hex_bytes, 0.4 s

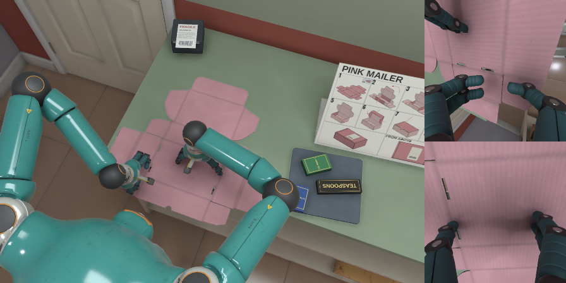R -70 1215 509, -1 100 0, -93 0 36, 126, tips 0 -75 145, 12 72 147, -12 72 147. L -257 1194 475, 14 91 40, -34 42 -84, 35, tips 0 28 130, 12 -25 129, -12 -25 129. Base. Camera 1232, -2 90 44, 100 2 0

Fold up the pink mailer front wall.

8037FD805800800800000800800800800800800800800800975A48726829849801A6E80082F8038007C38178007C3817800800800
